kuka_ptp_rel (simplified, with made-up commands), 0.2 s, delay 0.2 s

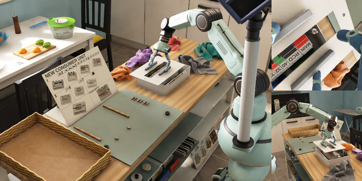R joints 22 44 70 32 75 -63, 575 -104 150, 2 51 -86, 88 40 26, 109, tips 0 -72 146, 40 23 148, -60 35 147. Torso joints 301. Base. Camera -331 1343 1074, 49 -68 -54, -81 -59 0

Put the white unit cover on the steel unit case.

PTP_REL {A1 1.56, A2 1.36, A3 -2.36, A4 0.09, A5 1.69, A6 -0.45}
GRIP(94.0)
